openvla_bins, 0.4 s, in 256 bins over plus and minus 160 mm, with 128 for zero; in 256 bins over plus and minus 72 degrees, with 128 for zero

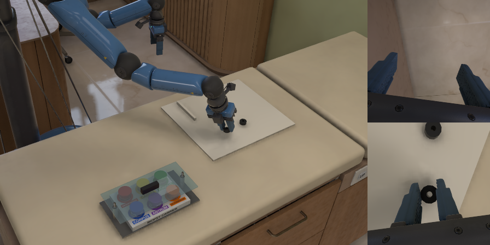R 161 15 1713, 29 59 75, 88 14 -45, 26. L -128 -356 2174, -4 77 63, -30 -61 73, 94. Base. Camera 1925, 4 -77 -63

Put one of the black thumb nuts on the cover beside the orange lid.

103 145 90 103 83 96 55 128 128 128 128 128 128 255 128 128 128
